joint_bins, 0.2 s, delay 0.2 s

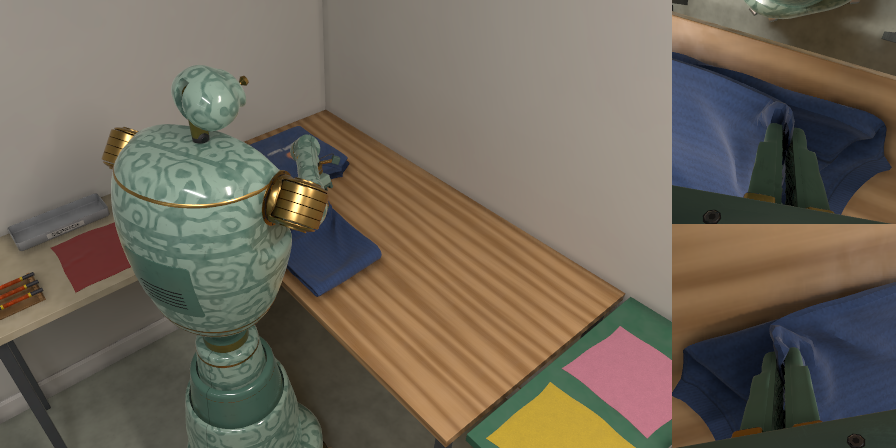R joints 50 -18 -30 45 133 124 12, 523 -30 76, 3 -27 -96, -40 -89 24, 4. L joints 50 32 -79 114 83 -94 82, 333 55 76, -3 -25 -97, 39 89 -24, 5. Torso joints 398. Base. Camera -792 -775 1245, 68 36 -64, 46 -89 -2

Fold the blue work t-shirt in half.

128 128 128 128 128 128 128 0 128 128 128 128 128 128 128 0 128 128 128 128
